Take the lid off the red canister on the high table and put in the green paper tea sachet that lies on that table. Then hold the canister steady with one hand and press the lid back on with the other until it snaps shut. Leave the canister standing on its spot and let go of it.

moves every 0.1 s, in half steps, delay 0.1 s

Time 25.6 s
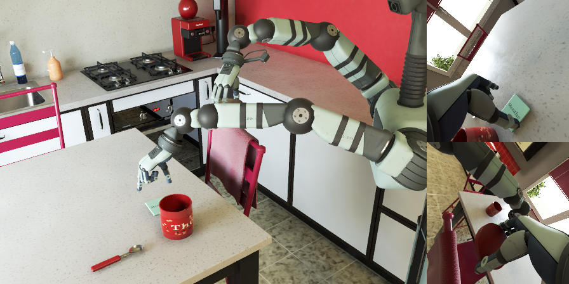C527 R511623544501600497447498415078t512492604i517583606m503584606r490583602e590587590 L457661502500600500593500537050t512505605i512420606m505463563r492466556e555613496

L506518501500504500500t500491502i500504501m500500499r500500499
L506524501498504500500t500499500i500497499m500500499r499500500
L506526501498504500500i500498499m499500500r499500500
L504526499500504502500t500490501i500507501m500500499r500500499
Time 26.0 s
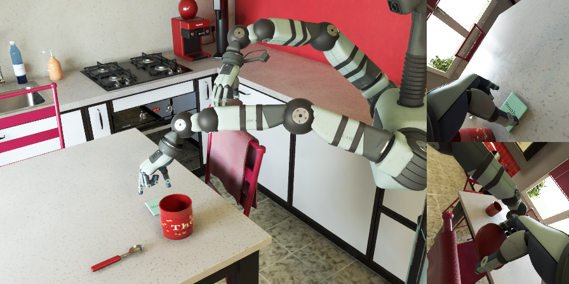C527 R511623544501600497447498415078t512492604i517583606m503584606r490583602e590587590 L458666502500600499594500535047t513501605i512420607m505463562r491466555e555614497

L504532499t501476500i501522501m500500497r500500497
L506536499500502500500t502468498i502528499
L506532499t501477497m500500497
L504526499t499521498i499475497m500500503r500500503
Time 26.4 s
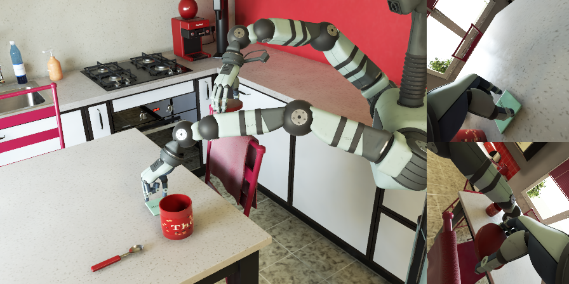C527 R511623544501600497447498415078t512492604i517583606m503584606r490583602e590587590 L458674502500600500594500533004t514474604i514451607m505463559r491466553e554615498

L504518501t499522501i499471500m500500503r500500503
L506520501t500511501i499481501m500500501r500499500
L504522499t501492499i501506500m500500497r500500497
Li501511500m500500497
